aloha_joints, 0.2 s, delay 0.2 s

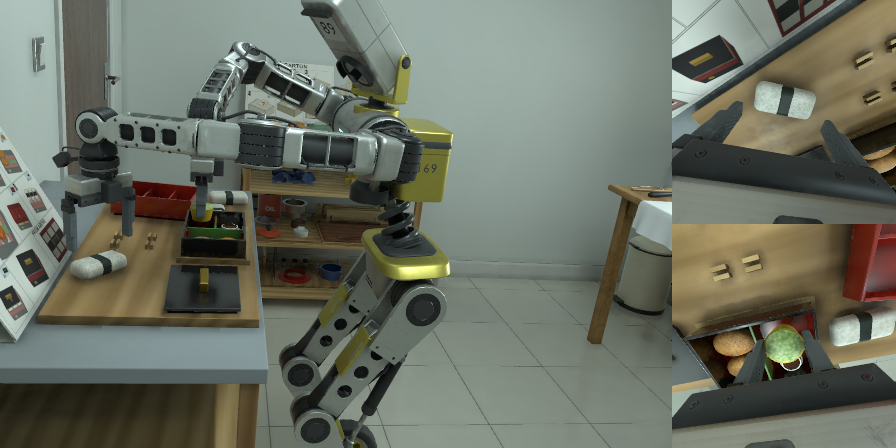R joints 114 6 -114 89 -64 71 76, 419 24 90, 0 0 -100, -5 -100 0, 49. L joints 97 23 -101 46 -80 89 -23, 604 225 92, 0 0 -100, -72 -69 0, 110. Torso joints 369. Base. Camera 439 1413 537, -22 -92 -32, -98 20 10
[1.692, 0.396, -1.757, 0.804, -1.390, 1.547, -0.407, 1.00, 1.987, 0.103, -1.991, 1.557, -1.122, 1.237, 1.334, 0.45, 0.369, 0.000, 0.000, 0.000]

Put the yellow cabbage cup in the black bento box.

[1.692, 0.396, -1.757, 0.804, -1.390, 1.547, -0.407, 1.00, 1.937, 0.092, -2.034, 1.573, -1.179, 1.168, 1.371, 0.39, 0.369, 0.000, 0.000, 0.000]
